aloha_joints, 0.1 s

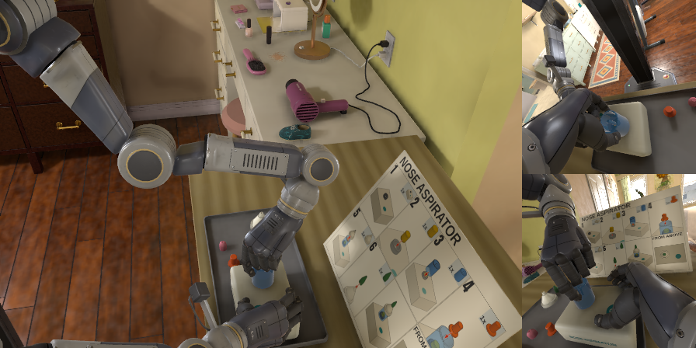R joints 13 -10 -18 72 97 -28 -54, 440 -15 88, 23 79 -57, 97 -14 20, 70, tips 14 4 124, 21 90 125, 4 89 125, -12 89 122, -22 83 110. L joints -23 42 22 40 8 -110 -141, 442 47 114, 0 0 -100, 88 48 0, 24, tips 15 -20 124, 16 -73 125, 7 -45 63, -10 -42 56, -22 -42 51. Torso joints 745. Base. Camera 311 -559 861, 16 75 -64, 98 -19 1
[-0.402, 0.738, 0.385, 0.704, 0.141, -1.922, -2.452, 0.25, 0.015, -0.020, 0.124, 0.016, -0.073, 0.125, 0.007, -0.045, 0.063, -0.010, -0.042, 0.056, -0.022, -0.042, 0.051, 0.228, -0.178, -0.308, 1.257, 1.688, -0.497, -0.946, 0.73, 0.014, 0.004, 0.124, 0.021, 0.090, 0.125, 0.004, 0.089, 0.125, -0.012, 0.089, 0.122, -0.022, 0.083, 0.110, 0.745, 0.000, 0.000, 0.000]

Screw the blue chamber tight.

[-0.401, 0.758, 0.356, 0.671, 0.128, -1.932, -2.502, 0.09, 0.016, -0.032, 0.122, 0.017, -0.061, 0.123, 0.007, -0.045, 0.063, -0.010, -0.042, 0.056, -0.022, -0.042, 0.051, 0.225, -0.173, -0.308, 1.244, 1.682, -0.499, -0.927, 0.73, 0.015, 0.004, 0.124, 0.021, 0.090, 0.125, 0.004, 0.090, 0.125, -0.013, 0.088, 0.121, -0.028, 0.080, 0.111, 0.745, 0.000, 0.000, 0.000]
